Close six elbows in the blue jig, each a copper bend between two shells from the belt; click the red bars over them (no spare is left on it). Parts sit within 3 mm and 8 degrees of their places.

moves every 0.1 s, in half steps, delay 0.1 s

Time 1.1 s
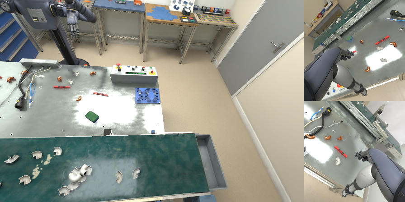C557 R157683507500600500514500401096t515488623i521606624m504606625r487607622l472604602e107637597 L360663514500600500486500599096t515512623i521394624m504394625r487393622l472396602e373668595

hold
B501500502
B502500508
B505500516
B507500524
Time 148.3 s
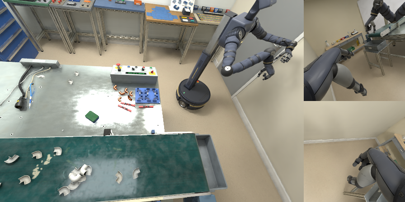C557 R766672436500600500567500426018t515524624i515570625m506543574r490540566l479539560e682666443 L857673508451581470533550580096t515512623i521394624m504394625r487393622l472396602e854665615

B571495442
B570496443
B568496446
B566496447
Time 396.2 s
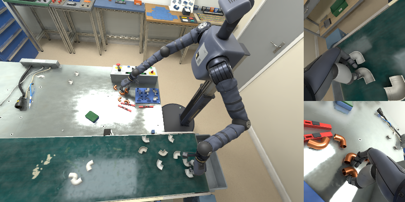C557 R470750437500600500406500465034t515522625i524571625m507571625r490540566l479539560e553667486 L590717269499597523485477596005t515468625i516439626m506456574r490460566l478461559e658662323

R500504500t500506500i500492500m500495500 L500504500t500493500i501506500
Rt500505500i500494500m500495500 Lt500494499i501506499
Rt500505500i500497500 Li500503499
Rt500502499m500498499l500500499 Lt500494498i500505498m500500498r500500498l501499499
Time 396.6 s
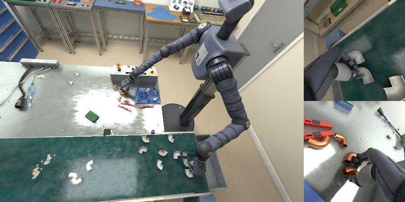C557 R470751437500600500406500465019t515529625i524562626m507563626r490540566l479539560e553667485 L590717269498597523485477596000t515460625i517446626m506456574r490460566l478461559e658663323

Rt500504499i499498499m499498499r500501498l500500498 L501500502m500500497r500500497l501499498
Rt500506498i499495499m499495499r500500497l500500497 L501490502m500500497l501500497
R500496500m500496499 L502478499m500500497r500500497l500500498e503488492
R506476498499504498500t501506499i500496499r499500497l500500498 L501464497m500500497l500499498e504484488
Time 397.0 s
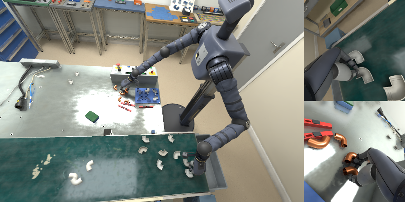C557 R470751437500600500406500465017t515530625i524561626m506562626r491540564l479539558e553667485 L590717270498597523485477596000t515459624i516446625m506456572r490460563l479461557e658663323

R518452491500512494500e494492543 L500458500
R544436471502532484500 L499460503
R573430456503552475500 L500468500
R590430446506562472500 L501482497
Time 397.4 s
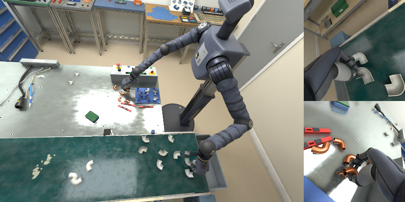C557 R475742435506600500403506477016t515529625i524560626m507561625r490540561l479539556e552666492 L590709270498597523485477596000t515459624i516446625m507456569r490460561l479460555e659660321

R596434444508562471500
R602442444508562471500e499502451
R608450446510562470500e500500442
R610458447512560471500e493488440
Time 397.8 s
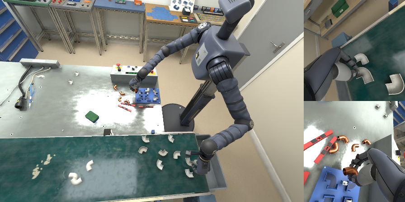C557 R496728423525597496406525524016t515530625i524560626m507561625r490540561l479539556e553667487 L590706269498597523485477596000t515459624i516446625m507456569r490460561l479460555e659659321

R615464447513558473500e485474446
R619474452515556479500e485472452
R621490462518550486500e492478458
R614520489521530509500e500494478
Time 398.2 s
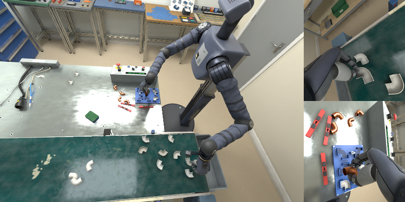C557 R522720412538592490432536564016t515530625i524560626m507561625r490540561l479539556e551664476 L590706269498597523485477596000t515459624i516446625m507456569r490460561l479460555e659659321

R597550517522510532500e515522500
R564568537513490544500e528542521
R531570544505478543500e537550539
R510554535502480532500e535544538
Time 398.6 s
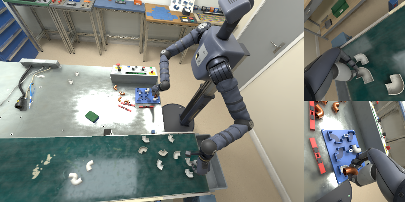C557 R541729414518598498434513574016t515530625i524560626m507561625r490540561l479539556e554668475 L590706269498597523485477596000t515459624i516446625m507456569r490460561l479460555e659659321

R505534522501486519500
R502516510499494509500
hold
R499500498500500500500 L500500500
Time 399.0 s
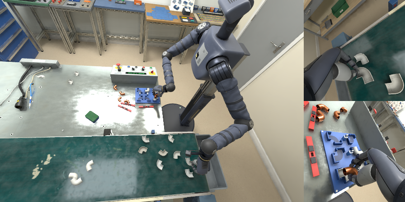C557 R542738420501600500425501566016t515530625i524560626m507561625r490540561l479539556e559674481 L590706269498597523485477596000t515459624i516446625m507456569r490460561l479460555e659659321

hold
R500502500 L499498503
R499514503501500502500 L489496511504504499500
R498528501e517516495 L476494520509512496500
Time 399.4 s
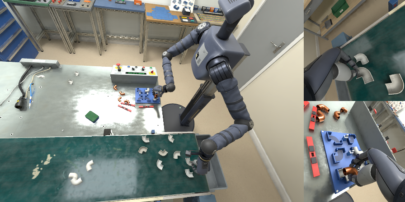C557 R542738420501600500425501566016t515530625i524560626m507561625r490540561l479539556e559674481 L590706269498597523485477596000t515459624i516446625m507456569r490460561l479460555e659659321

R500528500e523520497 L456490539517524495500
R500522500e521518498 L435486558525534492500
R500518500e516514498 L418482574532540487500
R500514500e514512498 L407480585534544484500
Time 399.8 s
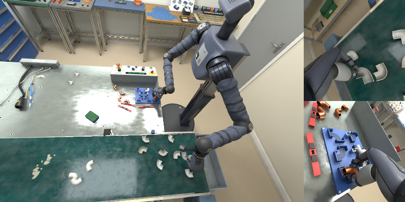C557 R542743420500600500425500566016t515530625i524560626m507561625r490540561l479539556e563677481 L581704278507594534500466594000t515459624i516446625m507456569r490460561l479460555e653657315

R500510500e513512499 L403480591533544480500e399456431
R501508502t500505499i499498500m500498500r500501499l500501499e513510499 L409482589530540479500e390428430
R501504502t500502500i500499500m500499500l500500499e509506501 L433486570523526482500e408434449
Rt500499500i500501500m500501500r500499500l500499500 L455490548514514488500e432452469
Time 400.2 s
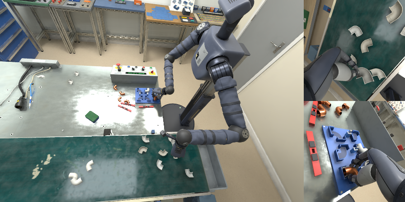C557 R542746420500600500425500566016t515529625i524560626m507561625r490540561l478540556e566680481 L562700298534580549522443579000t515459624i516446625m507456569r490460561l479460555e632647300

Rt500498500i500502500m500503500r500499501l500499501 L464494538511512491500e436450476
Rt501497500i500504500m500504501 L466496538511510491500
Rt501496500i500505500m500505501 L466496538511510489500e434448486
Rt500497499i500506499m500506500r500500502l501500502 L469496534511508489500e442478495
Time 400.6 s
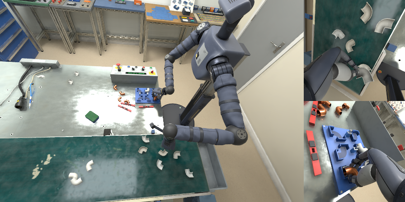C557 R542746420500600500425500566021t515527625i524562626m507562625r490540562l478539556e566680481 L553698308546572552524433570000t515459624i516446625m507456569r490460561l479460555e617635294

Ri500503499m500507500 L473496528508504493500
Ri500502500m500502500r500500502 L475498529508502493500
Rr500500502l500500502 L477498529508504493500
Rr500500502 L475498529508504493500e464558523
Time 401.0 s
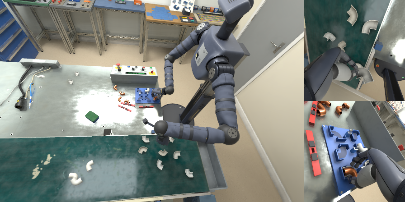C557 R542746420500600500425500566028t515525624i524567625m507569625r490540564l479539558e566680481 L547697315554564555521427565000t515459624i516446625m507456569r490460561l479460555e607637295

Ri500499500m500499500 L476498531507504491500e461556526
L475498534507504491500
R500486500 L464500551510502487500e440532528
R500470500 L453502571515502479500e414508528
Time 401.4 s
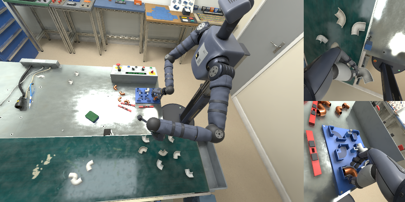C557 R542746420500600500425500566027t515525624i524567625m507567625r490540565l478539559e566680481 L542696322560557556518422560000t515459624i516446625m507456569r490460561l479460555e598648300

R495454504492502497500t500493500i500507500m500507500 L444504585518500475500e401490531
R483428511474510489500t500495500 L441506599521492472500e401492542
R473404518456514483500 L442512612524484469500e404504556
R466392522448516482500 L448518618525478471500e416510560
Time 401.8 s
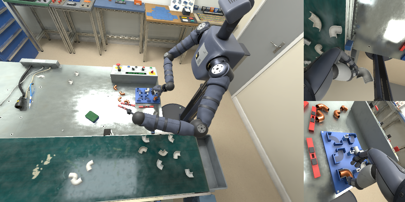C557 R540735420503600491428509568038t515520624i524572625m507573625r490540566l478539559e563678487 L531696340568536564502412548000t515459624i516446625m507456569r490460561l479460555e578649308

R464392523445518481500 L455520617527472472500e431510558
R461394522444518484500 L460522615527466472500e448516558
R455400522443516486500 L462526614528460474500e467536558
R440412528443516486500 L465530617532456477500e488552555
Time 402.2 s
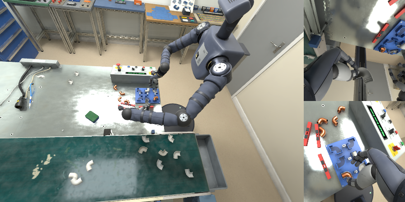C557 R532711423512586451440546566040t515519624i524574625m507574625r490540566l478539559e563674506 L519699367558507581473407527000t515459624i516446625m507456569r490460561l479460555e562651321

R425434534442516489500 L469530620533452480500e507560545
R409472541441516492500 L470530622534448482500e522564539
R401504544444516495500 L472530617534446484500e535570540
R406518540449516497500 L475528605532448487500
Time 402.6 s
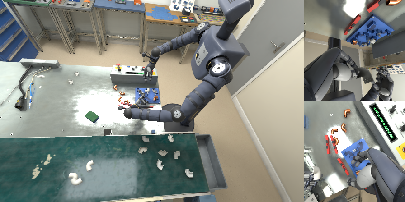C557 R516696429510555417452576545040t515519624i524574625m507574625r490540566l478539559e569673520 L510705395526478594455411491000t515459624i516446625m507456569r490460561l479460555e561663333

R423522533458514498500 L481524585526456494500
R447520524471510499500 L487516559518468497500
R470516512483506500500 L494510533510480498500
R488508503 L498506512
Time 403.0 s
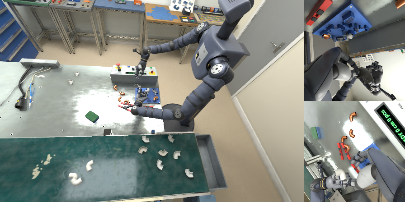C557 R499698436503526404458588523040t515519624i524574625m507574625r490540566l478539559e574676523 L504709414494458591457419460000t515459624i516446625m507456569r490460561l479460555e568675341

hold
hold
hold
R500502500
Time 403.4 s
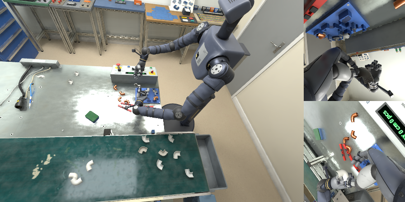C557 R497699437501523403457588521040t515519624i524574625m507574625r490540566l478539559e575677522 L504709415491457590458420457000t515459624i516446625m507456569r490460561l479460555e569677341

R501504493 L503498501499498498500t502496499r499499499
R502506473504500500500 L505494507498494494500i501504499r499499500
R504510457506500500500 L507490517499494492500t501497499
R502508462 L502484527500496496500
